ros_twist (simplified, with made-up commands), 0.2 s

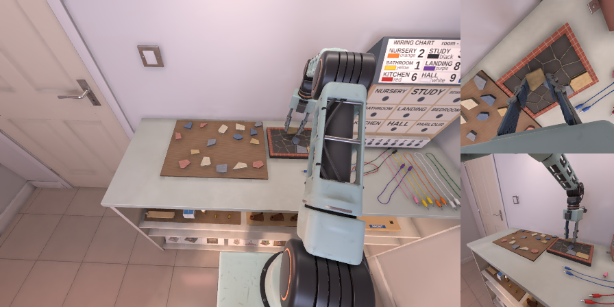R 656 -139 76, -1 2 -100, -38 -92 -1, 44. Base. Camera -5 137 706, 62 2 -78, 3 -100 0

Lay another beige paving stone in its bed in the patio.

twist: {linear: {x: 0.051, y: -0.248, z: -0.029}, angular: {x: -0.02, y: -0.03, z: 0.56}}
gripper: {position: 0.039}
cmd_vel: {linear: {x: 0.000, y: 0.000}, angular: {z: 0.00}}
